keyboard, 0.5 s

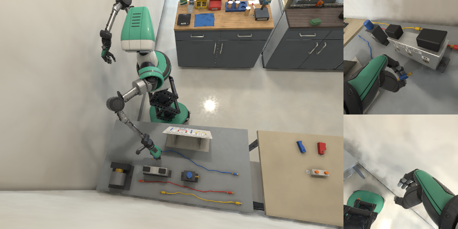R -595 942 947, 27 96 -8, -96 27 -7, 29, tips 15 25 124, 21 69 126, 4 69 125, -12 70 122, -28 72 109. L -281 1297 238, -19 98 -8, -78 -11 61, 11, tips 15 -33 124, 23 -58 126, 6 -59 125, -10 -43 56, -22 -42 51. Base. Camera 1355, -10 90 42, 99 11 0

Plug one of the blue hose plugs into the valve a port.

R> x1 L> d8 f5 s8 k1 q19 j2 x11 thumb 1 0 0 index 1 0 0
